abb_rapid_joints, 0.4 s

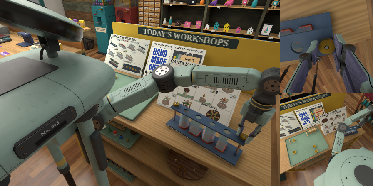R joints 39 111 90 55 72 102 -70, 462 -589 147, 0 0 -100, -44 -90 0, 27. Torso joints 620. Base. Camera -120 -442 652, 72 40 -56, 48 -88 -2
MoveAbsJ [38.7,111.5,90.4,55.4,71.8,101.7,-69.6], vmax, fine, tool0;
g_MoveTo 27.2;
Set_torso [619.5];
Set_base [0.0,0.0,0.0];

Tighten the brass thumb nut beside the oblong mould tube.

MoveAbsJ [38.7,109.8,87.2,55.6,75.0,103.3,-17.9], vmax, fine, tool0;
g_MoveTo 16.9;
